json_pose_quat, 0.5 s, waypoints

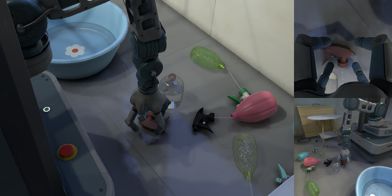R 84 -469 33, 5 -4 -100, 99 11 4, 79, tips 0 -49 157, 48 0 157, 0 48 157, -48 0 157. Camera -624 -83 966, 62 -33 -72, -47 -88 0
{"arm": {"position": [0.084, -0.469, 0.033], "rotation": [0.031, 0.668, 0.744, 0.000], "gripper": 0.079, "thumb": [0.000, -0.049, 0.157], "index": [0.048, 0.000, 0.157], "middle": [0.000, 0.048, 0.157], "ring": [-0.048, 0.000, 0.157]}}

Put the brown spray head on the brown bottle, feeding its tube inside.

{"arm": {"position": [0.084, -0.469, 0.022], "rotation": [0.031, 0.668, 0.743, -0.001], "gripper": 0.075, "thumb": [0.000, -0.047, 0.158], "index": [0.047, 0.000, 0.158], "middle": [0.000, 0.047, 0.158], "ring": [-0.048, 0.000, 0.158]}}
